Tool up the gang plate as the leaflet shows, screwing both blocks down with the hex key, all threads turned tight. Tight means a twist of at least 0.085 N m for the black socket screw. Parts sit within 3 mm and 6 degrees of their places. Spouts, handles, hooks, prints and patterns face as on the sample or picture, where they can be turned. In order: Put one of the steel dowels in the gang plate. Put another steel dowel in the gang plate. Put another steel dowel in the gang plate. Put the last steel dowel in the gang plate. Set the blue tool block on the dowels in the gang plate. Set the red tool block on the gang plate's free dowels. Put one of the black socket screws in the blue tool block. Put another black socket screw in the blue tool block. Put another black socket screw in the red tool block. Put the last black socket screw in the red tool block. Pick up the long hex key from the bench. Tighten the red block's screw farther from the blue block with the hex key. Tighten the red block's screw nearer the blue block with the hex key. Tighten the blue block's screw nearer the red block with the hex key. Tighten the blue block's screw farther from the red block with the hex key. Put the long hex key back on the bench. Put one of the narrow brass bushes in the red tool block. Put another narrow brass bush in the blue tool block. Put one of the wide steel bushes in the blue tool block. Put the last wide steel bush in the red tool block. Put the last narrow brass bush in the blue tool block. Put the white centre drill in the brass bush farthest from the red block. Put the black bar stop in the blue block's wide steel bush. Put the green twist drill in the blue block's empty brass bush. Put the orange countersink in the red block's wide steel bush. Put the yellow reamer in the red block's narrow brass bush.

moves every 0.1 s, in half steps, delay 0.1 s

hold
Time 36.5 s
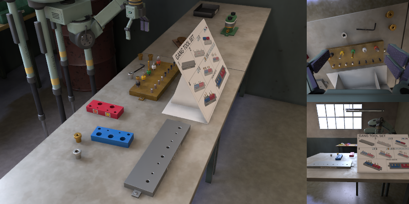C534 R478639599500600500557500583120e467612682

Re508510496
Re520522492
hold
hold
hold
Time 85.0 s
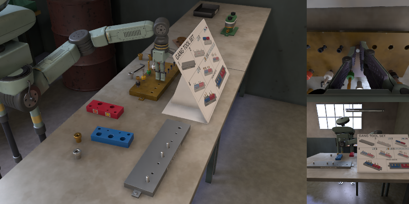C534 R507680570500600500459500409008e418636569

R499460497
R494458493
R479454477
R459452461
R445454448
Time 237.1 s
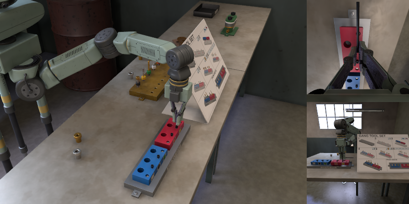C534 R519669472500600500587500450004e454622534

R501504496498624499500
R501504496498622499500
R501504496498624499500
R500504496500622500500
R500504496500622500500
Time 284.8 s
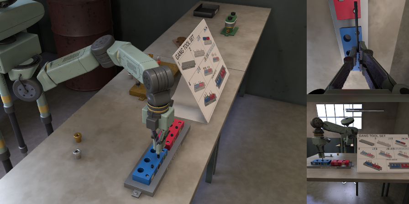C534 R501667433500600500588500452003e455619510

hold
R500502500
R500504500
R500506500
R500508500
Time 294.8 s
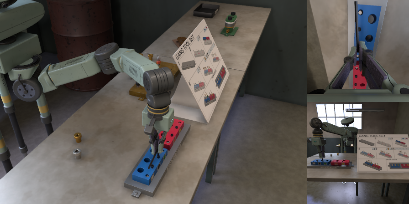C534 R500667431500600499404500526003e457625508

R503500503500380500500
R503498503500380500500
R501500503500378500500
R501500503500380500500
R500500504499382502500
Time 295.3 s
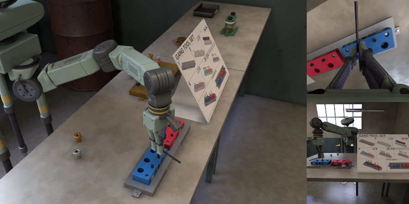C534 R501667432500600500442500419003e456622509

R500498504499380502500
R499500504500382500500
R499500504500382500500e497490503
R497500503500378500500e500498504
R497500501499382502500e505508504
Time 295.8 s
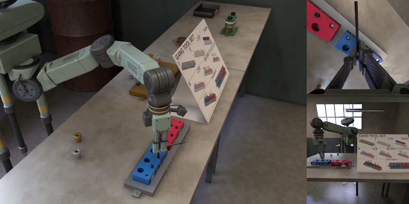C534 R501667433500600499545499411003e455619510

R496500500500380500500
R496504500502380501500
R496504499500390500500
R498510499499428502500
R500512500
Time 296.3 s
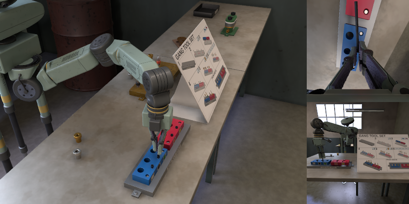C534 R500668433500600500599500487003e454617510

R500510500
hold
hold
R502506501500550500500
R502506501500598500500
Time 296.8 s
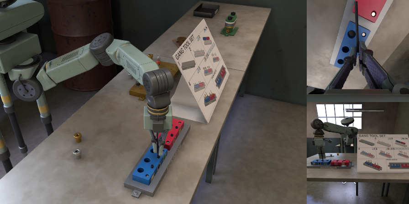C534 R500669433500600499600500495003e454618510

R504506500500620500500
R503506499500622500500
R503506497501624498500
R503506497501622498500
R503506497500622500500
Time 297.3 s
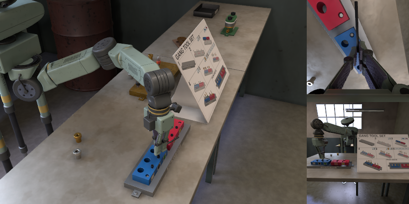C534 R501669433500600500553500415003e456622510

R501506496500622500500
R501506496498622499500
R501506496498624499500
R500506496500622500500
R500506496500622500500
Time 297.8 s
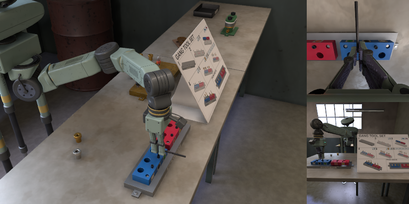C534 R501669432500600500448500415003e457626509

R498506495500622500500
R497506497499624502500
R497506497499622502500
R496506499497622501500
R496506499497622501500
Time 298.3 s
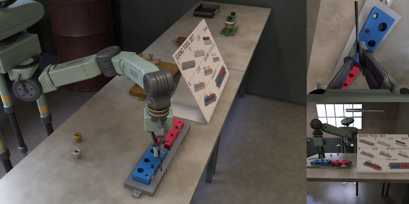C534 R501669432500600500400500507003e458629509

R496506499500622500500
R496506500500624500500
R496506500499624502500
R497506501499624502500
R497506501502622501500
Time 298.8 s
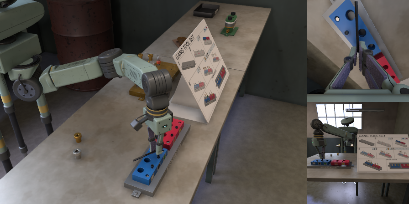C534 R500669432501600499461501592003e459632510

R497504503502624501500e499498502
R499502504500616500500
R499494502499570502500
R498488499501516503500
R498488499502452501500e493480495
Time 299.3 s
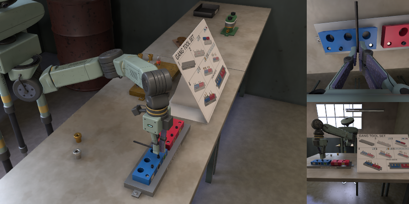C534 R500669433500600499553501585003e459632510

R499494497500406500500e494480500
R501500498500386500500
R501502496500380500500
R501500496500380500500
R503500497500380500500
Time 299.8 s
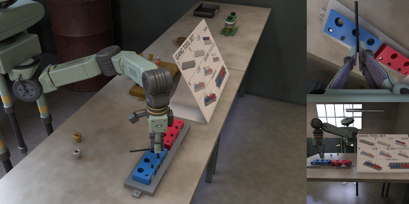C534 R500668432500600500468500595003e458628509

R503500499500380500500
R503500499500382500500
R504498500500382500500
R504500501499378502500e500500500
R504500501500378500500
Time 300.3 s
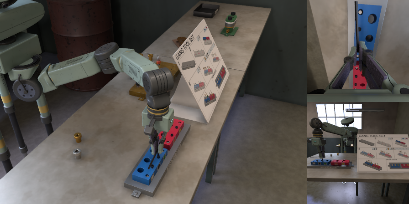C534 R501667431500600500401500515003e457625508

R503500503500380500500
R501498503500380500500
R501500503500380500500
R503500503500378500500
R501500503500382500500
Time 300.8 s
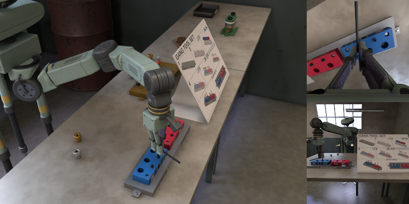C534 R501667432500600500434500425003e456623509

R500500504500378500500
R499500504500382500500
R499500504500382500500e496490505
R497500501499380502500e499498504
R497500501499380502500e503506503
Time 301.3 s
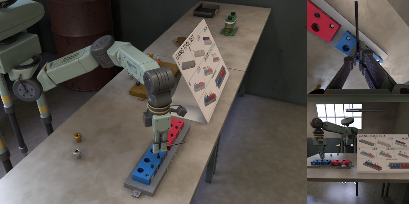C534 R501667433500600500545500411003e455619510

R497500501500378500500
R496502500500378500500
R496504500500388500500
R498510499500428500500
R500512500500472500500
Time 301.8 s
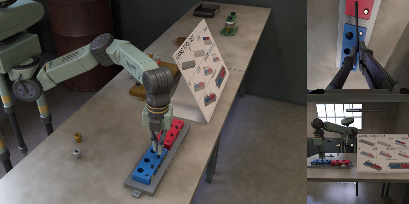C534 R500668433500600499599500487003e454617511

R500510500
hold
hold
R502506501502550501500
R502506501502600501500
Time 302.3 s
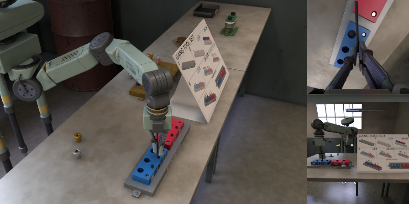C534 R500669433500600499600500499003e454617511

R504506501500622500500
R504506500500622500500
R503506499500620500500
R503506497500622500500
R503506497500626500500
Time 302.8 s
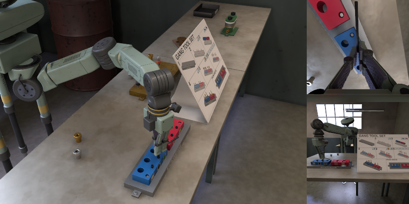C534 R501669433500600500554500416003e456622510

R501506496500626500500
R501506496500622500500
R500506496498622499500
R500506496498622499500
R500506496500624500500
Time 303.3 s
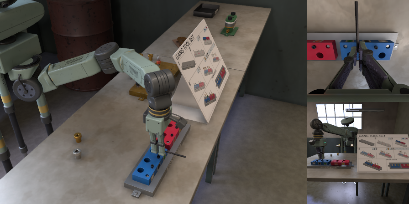C534 R501669432500600500448500414003e457626509

R497506497500626500500
R497506497500622500500
R497506497499622502500
R496506499499626502500
R496506499499622502500
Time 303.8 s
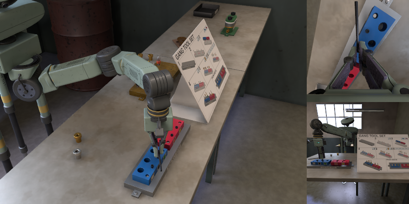C534 R501669432500600500400500508003e458629509

R496506500499624502500
R496506500500624500500
R496506500499622502500
R497506503499622502500
R497506503500624500500
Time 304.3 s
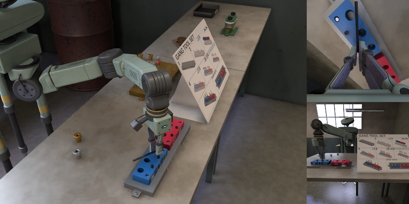C534 R500669432500600499472501596003e460632510

R497504503502622501500e499498502
R497502503502616501500
R497494501502572501500
R497488501501514503500
R498488499501452503500
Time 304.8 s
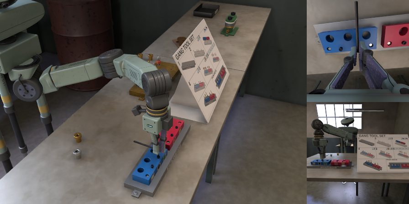C534 R500669433501600499553500585003e459632511

R499494497500408500500e494482498
R501500496500384500500
R501500498500382500500
R501500496500382500500
R503500497500382500500
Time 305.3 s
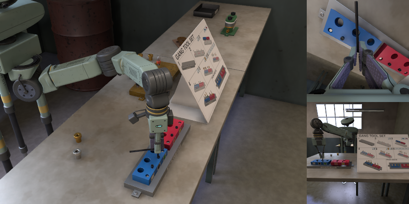C534 R500668432500600500479500598003e458628510

R503500499499380502500
R503500499499380502500
R504500500500378500500
R504500501500380500500e499496502
R503500503500380500500
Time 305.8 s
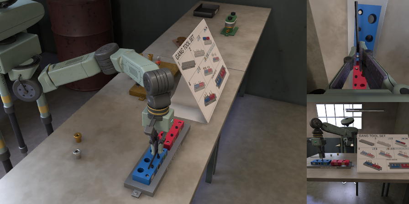C534 R500668431499600500404500526003e457626509

R503500503500382500500
R502500501500378500500
R502500501500380500500
R501500503500380500500
R500500504500380500500
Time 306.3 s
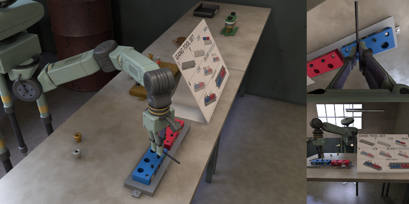C534 R501668432500600500433500426003e456623509

R500498504500380500500
R499500504499380502500
R499500502499380502500e495490502
R497500501500380500500e499498504
R497500503500378500500e505506504
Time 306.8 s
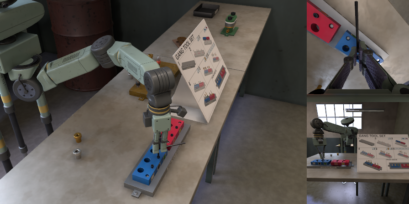C534 R501668433500600499534499406003e455619510

R497500503500382500500
R497502501499380502500
R496504499499390502500
R498510499500428500500
R500512500500474500500
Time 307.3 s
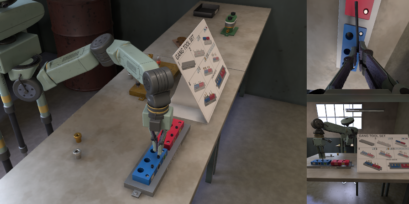C534 R500668433500600499599500486003e454618511

hold
R499506502
R499506502502500501500
hold
R499506502502508501500
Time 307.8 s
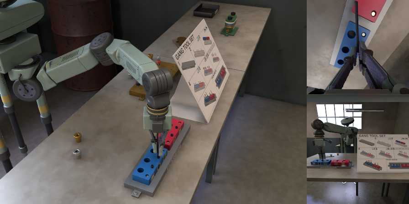C534 R500669433500600499600500498003e454617511

R502506501502548501500
R503506499502590501500
R504506500500610500500
R504506500500614500500
R503506499500616500500
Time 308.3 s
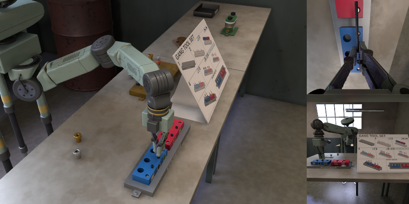C534 R501669433500600499579500439003e456621510

R503506497500618500500
R503506497500618500500
R501506496500616500500
R501506496498618499500
R501506496498618499500
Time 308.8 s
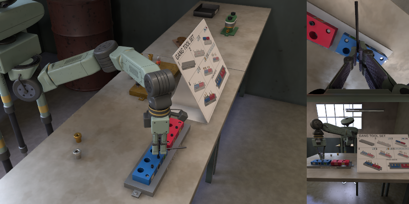C534 R501669433500600500497500400003e457624509

R500506496498618499500
R500506496500618500500
R498506495500620500500
R498506495500618500500
R497506497498618499500
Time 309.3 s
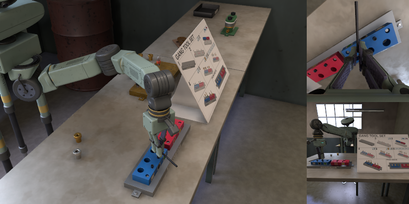C534 R501669432500600500412500453003e458628509

R497506497497616501500
R496506499499618502500
R496506499499620502500
R496506499500616500500
R496506500500616500500
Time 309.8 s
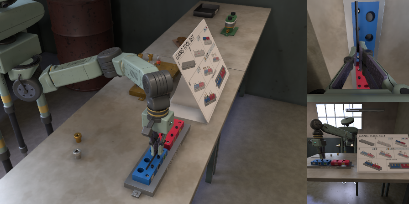C534 R500669432500600500416500554003e459630509

R496508500499618502500
R497508501499614502500
R497506501501590503500
R497506501502566501500
R497506501502554501500
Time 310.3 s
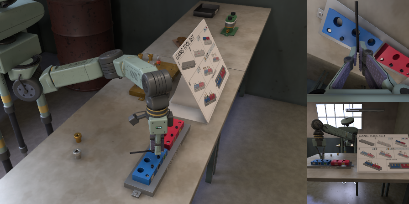C534 R500669432500600499502501600003e460633510

R497506501499548502500
R498506499501532503500
hold
hold
R498504499499490502500
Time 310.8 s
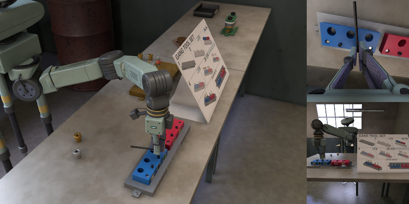C534 R500669432500600500527500596003e460633510

R500500500499478502500
R499486497500480500500
R498474495500482500500
R496474492500450500500
R496486492500412500500
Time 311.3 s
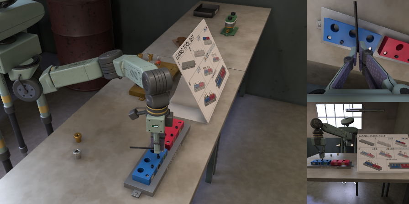C534 R500667432500600499513501599003e459631509

R496494492500392500500
R496496492500386500500
R496496492499386502500
R496496492499384502500
R498498493500386500500
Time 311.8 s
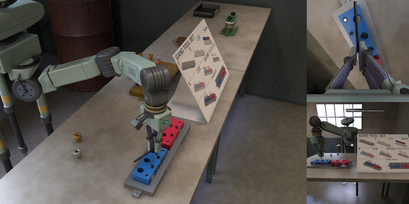C534 R499664430500600500428500570003e458628507

R498498493500386500500
R498498493500386500500
R496498492500386500500
R496500492500388500500
R496500494500384500500
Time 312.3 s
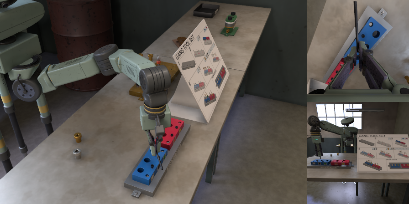C534 R498664428500600500404500474003e457625505

R496498494499384502500
R498498493499384502500
R499500491500384500500
R496500492500386500500
R496500492500386500500e495492496
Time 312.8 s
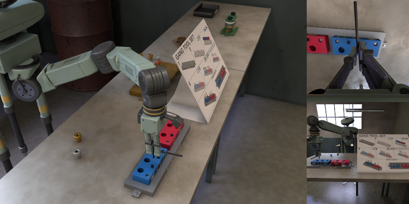C534 R497664426500600500475500403003e455622504

R498502493500386500500
R496502492500384500500
R495504492500392500500
R493512489500422500500
R496520488499454502500
